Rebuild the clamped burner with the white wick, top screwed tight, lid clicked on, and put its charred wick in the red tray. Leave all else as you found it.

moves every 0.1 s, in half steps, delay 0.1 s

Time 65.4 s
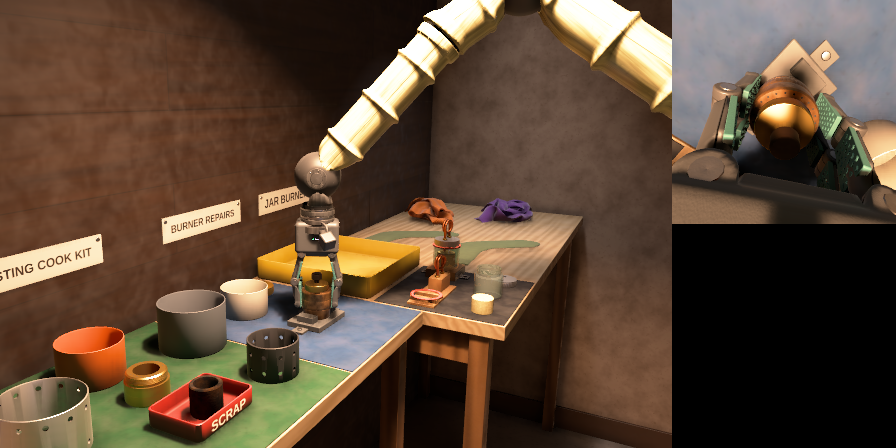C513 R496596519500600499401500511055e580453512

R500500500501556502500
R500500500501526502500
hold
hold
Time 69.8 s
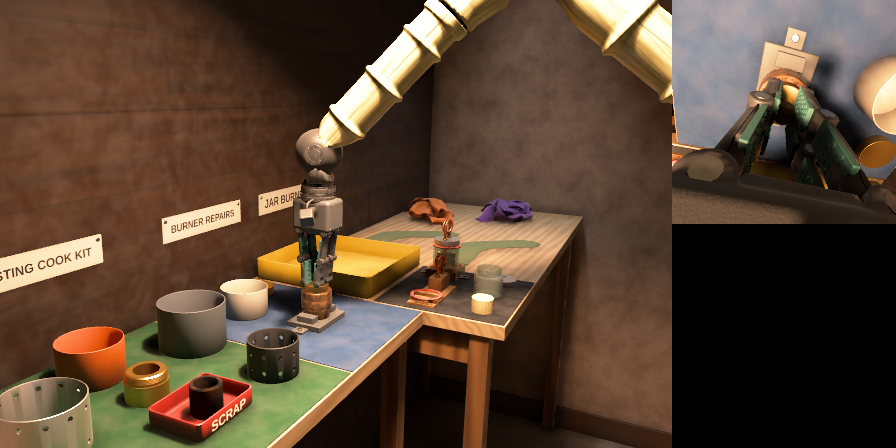C513 R496585518500600500414500551016e582446502

R500496500
hold
R501494497
hold
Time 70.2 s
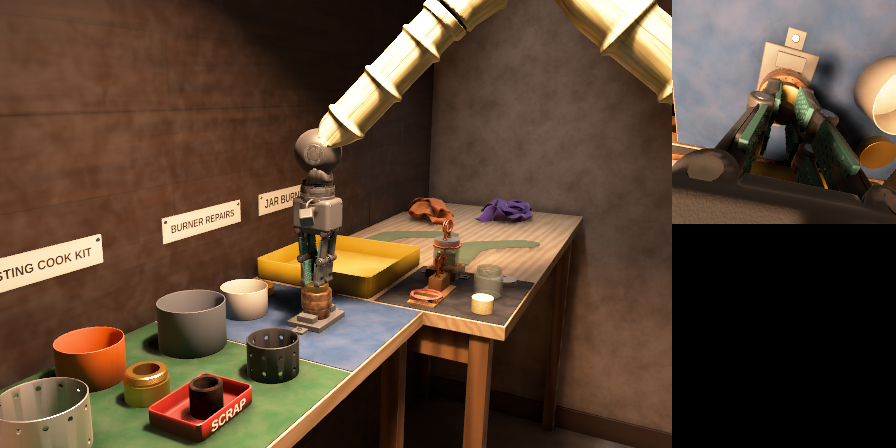C513 R496585518500600500414500551016e583446502

hold
R499494498500500500520
hold
hold
hold
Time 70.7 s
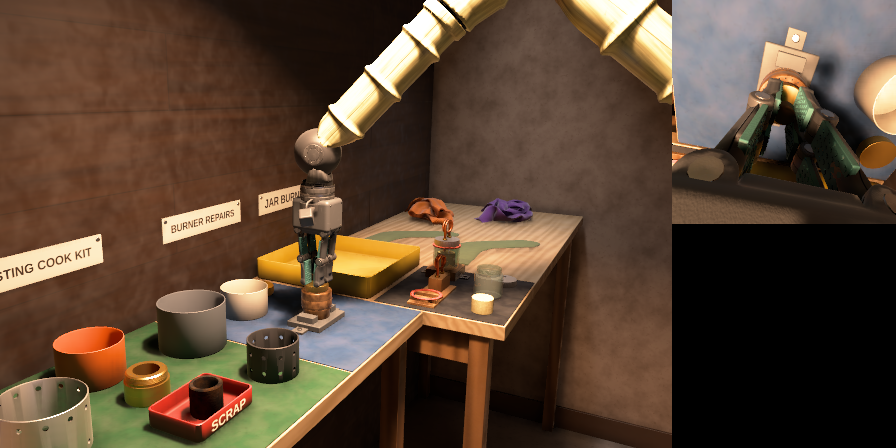C513 R496585518500600500414500551016e582445502

hold
hold
R502500499
hold
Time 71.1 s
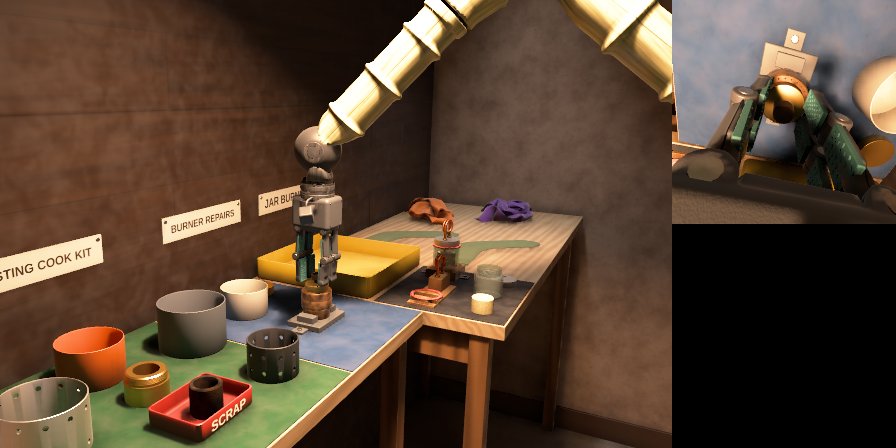C513 R496584518500600500414500551036e583445502

R501492502500500500512
R502470499
R503444498500500500524e526472500
R508424497e537462498
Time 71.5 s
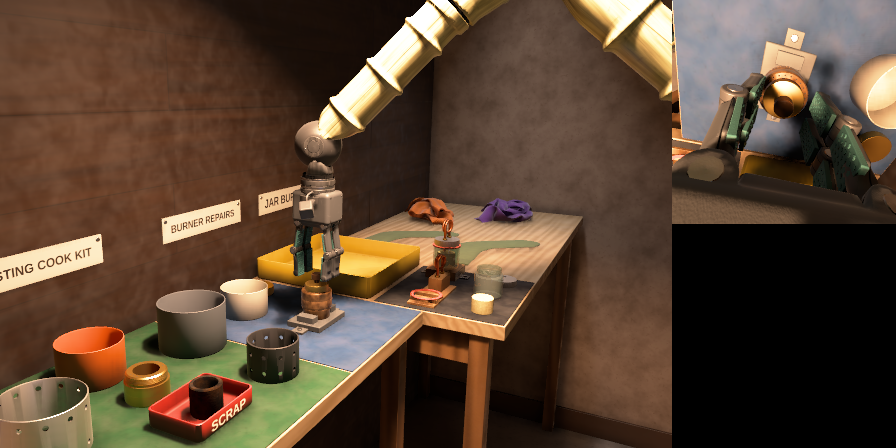C513 R496580518500600500414500551051e584444502

R521414496500500500530e550452492
R538414492e559444488
R548416490500500500524e563442488
R551424491e563446488
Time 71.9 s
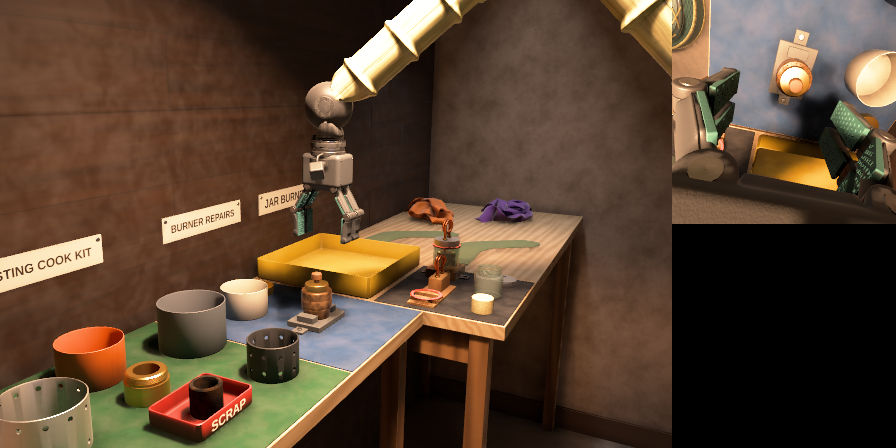C513 R501562517499600500414499551092e594433500

R545440492499500498513e555458489
R532456494e541472493
R519474497e524484497
R509490499e509494499
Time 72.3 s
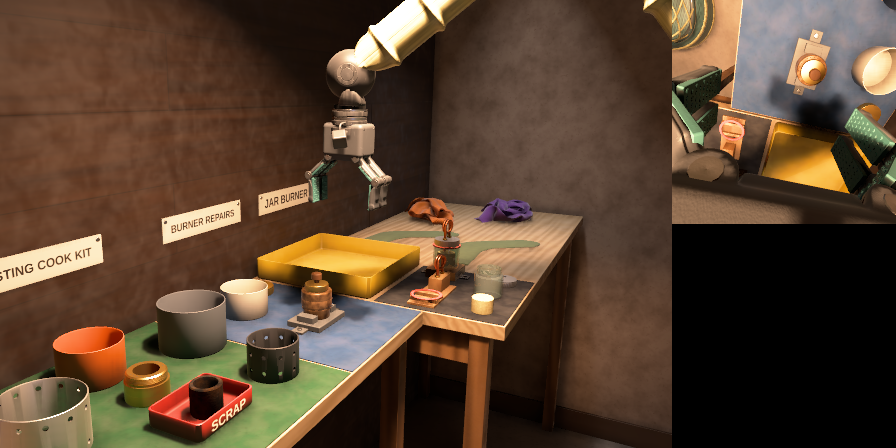C513 R510550516499600500414500551112e606424498

R502498499e500498500
Re498500501
hold
hold
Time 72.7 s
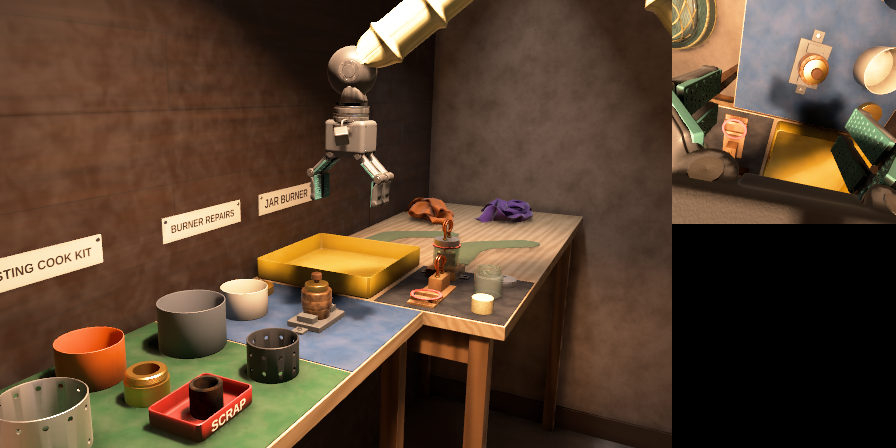C513 R510550516500600500414500551112e608423498

hold
hold
hold
hold
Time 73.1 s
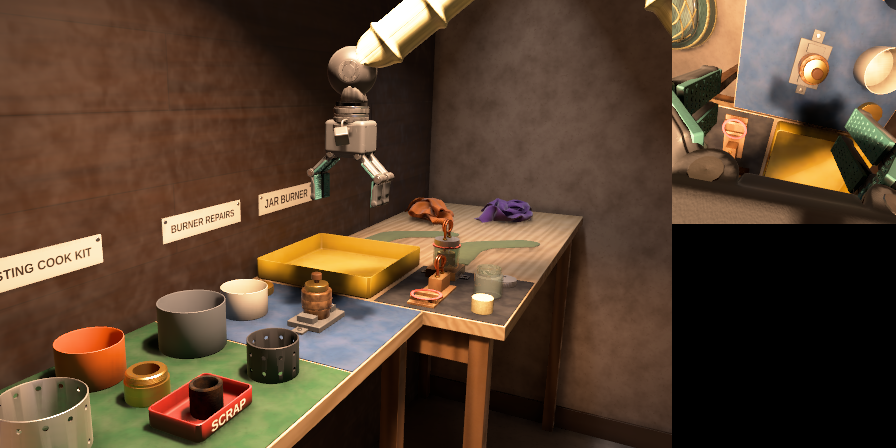C513 R510550516500600499414500551112e608423498

hold
hold
hold
hold
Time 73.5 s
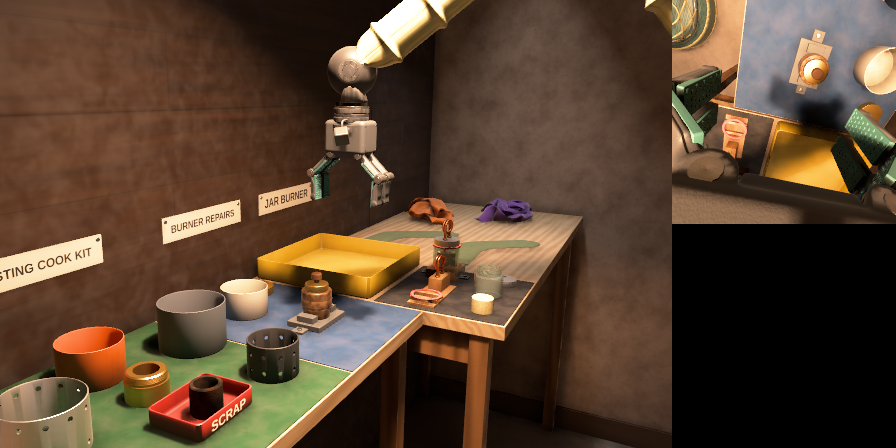C513 R510550516500600499414500551112e607423498

done
